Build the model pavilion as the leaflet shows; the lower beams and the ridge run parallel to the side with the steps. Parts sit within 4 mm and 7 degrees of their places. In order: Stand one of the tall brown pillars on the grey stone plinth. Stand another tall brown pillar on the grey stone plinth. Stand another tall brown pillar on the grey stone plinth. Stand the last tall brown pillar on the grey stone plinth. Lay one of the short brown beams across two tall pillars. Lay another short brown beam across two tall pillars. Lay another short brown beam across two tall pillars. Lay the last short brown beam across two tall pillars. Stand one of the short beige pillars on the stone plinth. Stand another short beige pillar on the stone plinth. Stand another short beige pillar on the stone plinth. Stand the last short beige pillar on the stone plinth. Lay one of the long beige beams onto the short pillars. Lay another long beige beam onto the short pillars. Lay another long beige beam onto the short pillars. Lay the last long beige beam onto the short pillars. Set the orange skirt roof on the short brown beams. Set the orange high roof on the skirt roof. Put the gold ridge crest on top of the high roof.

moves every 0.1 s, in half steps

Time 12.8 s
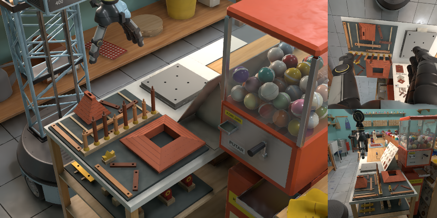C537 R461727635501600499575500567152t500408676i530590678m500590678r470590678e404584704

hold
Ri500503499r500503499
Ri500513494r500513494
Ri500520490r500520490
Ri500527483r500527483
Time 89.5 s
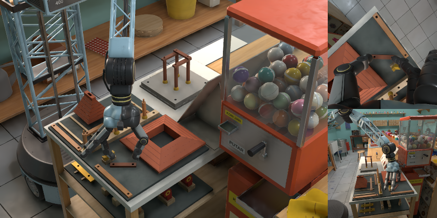C537 R469780559498596473400499504053t500461676i530622659m500537678r470622659e468650675

hold
hold
hold
hold
hold
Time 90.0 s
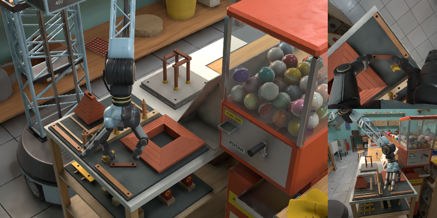C537 R469780559498596472400499504053t500461676i530622659m500537678r470622659e468650675

R498518504
R499534506
R498540504
R500530500
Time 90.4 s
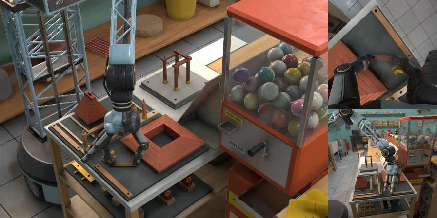C537 R469786560498596473400499504053t500461676i530622659m500537678r470622659e468653673

R500516500
hold
hold
Rt500503500i500502498m500497501r500503497
R500510500t500505500m500496501
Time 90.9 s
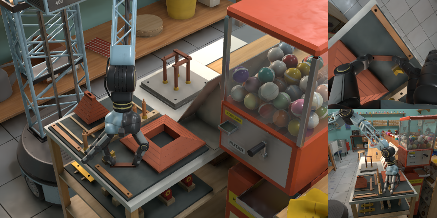C537 R468787560497596472400498504053t500461676i530622659m500537677r470622659e469654673

hold
Rt500505500m500496500r500503497
Rt500505500m500496500
Rt500499500
Rt500499500
hold
Rm500496501
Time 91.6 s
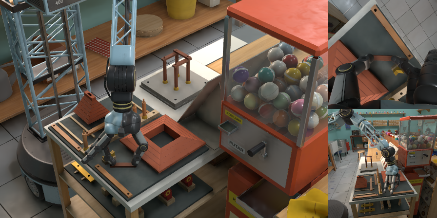C537 R468787560497596472400498504047t500464676i530621660m500535678r470621661e469654673

hold
hold
Rm500496500
Rm500495500
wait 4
Rm500500501
Rt500505499i500502498m500494499r500503497
Rt500509498i500499501m500487497r500499500
Rt500512497i500495504m500481496r500495504
Ri500492506r500494505
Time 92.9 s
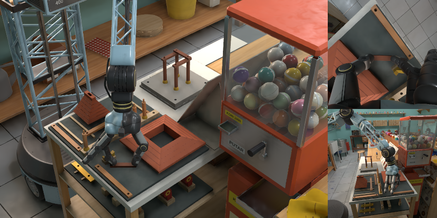C537 R468787560497596472400498504045t500465676i530619662m500533677r470616665e469654673

Ri500492506m500483496r500495504
Ri500492506r500496503
Ri500492505
hold
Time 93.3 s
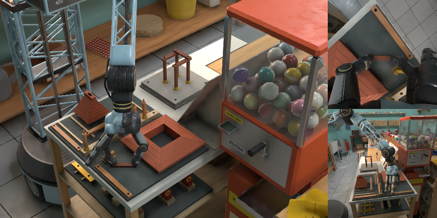C537 R468787560497596472400498504045t500465676i530609670m500533677r470610669e469654673

hold
Ri500495502r500498501
R500502500i500494503
R500488500i500494503
R500468502500498498500i500494503r500497502
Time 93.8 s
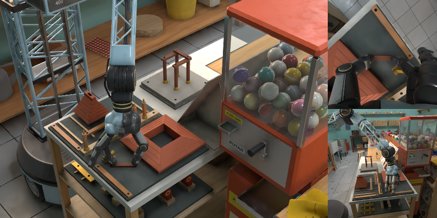C537 R469787560497596473400498504045t500465676i530600674m500533677r470607670e468653674

R501444506500496498500
R506426519500486500500
R514414539500472500500i500498501r500499500
R523414560502456500500
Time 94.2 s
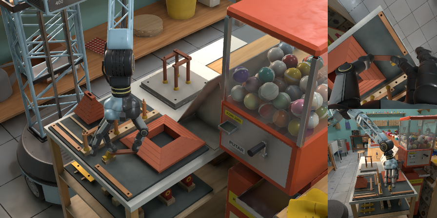C537 R470772564501596472400499493045t500465676i530596676m500533678r470604672e465639679

R526426576502444500500
R529448585502438500500i500499500r500496502
R532462591502438500500
R532470593502438500500r500495503
